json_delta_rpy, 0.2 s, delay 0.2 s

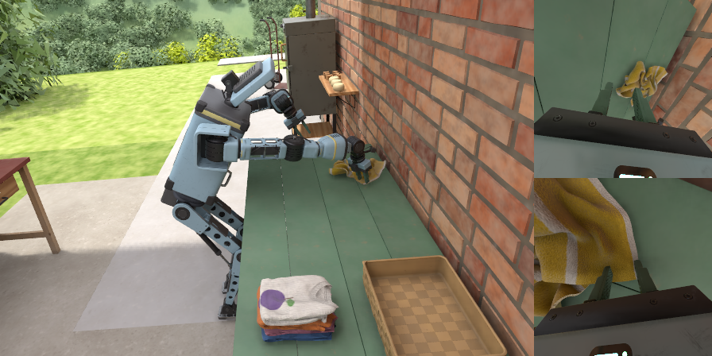R 736 -66 797, 24 15 -96, 54 -84 1, 39. L 475 163 974, 51 -3 -86, 86 3 51, 36. Base. Camera 332 -1804 1717, -4 89 -45, 100 0 -9

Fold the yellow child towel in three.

{"right": {"rotation": {"roll": -0.2, "pitch": 0.2, "yaw": 0.0}, "grip": 0.31}}
